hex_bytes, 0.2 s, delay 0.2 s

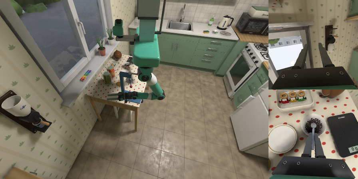R -70 1092 1495, -50 80 34, 57 0 82, 8. L -242 888 695, -99 10 -1, 1 0 -100, 38. Base. Camera 1174, 0 75 67, 100 0 0

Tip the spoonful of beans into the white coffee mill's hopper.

7F08457E08666FE955FFC800800800800800800875800800800
